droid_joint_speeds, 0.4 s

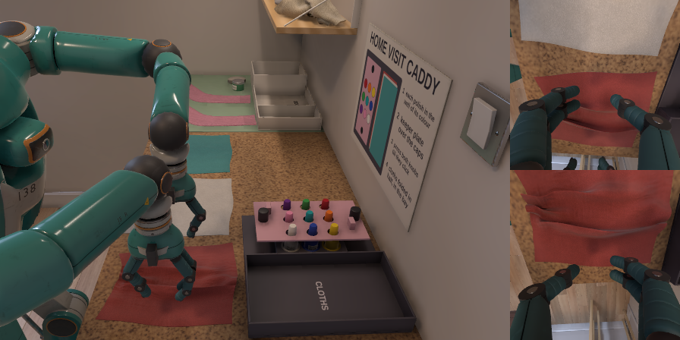R joints 79 67 -65 119 81 -85 69, 424 -202 848, 2 0 -100, 100 1 2, 43, tips 0 -31 145, 12 30 146, -12 29 146. L joints 101 28 -81 93 -93 82 87, 429 -44 849, -2 0 -100, 100 2 -2, 44, tips 0 31 145, 12 -30 146, -12 -29 146. Torso joints 443. Base. Camera 545 -717 1411, 6 85 -52, 100 -5 3

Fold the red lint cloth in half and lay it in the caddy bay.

[-0.04, -0.02, -0.03, -0.02, -0.06, 0.04, 0.00, 0.66, 0.000, 0.000, 0.000, 0.000, 0.000, 0.000, 0.000, 0.000, 0.000, -0.04, -0.01, -0.03, 0.01, -0.06, -0.05, 0.00, 0.65, 0.000, 0.000, 0.000, 0.000, 0.000, 0.000, 0.000, 0.000, 0.000, 0.000, 0.000, 0.000, 0.000]
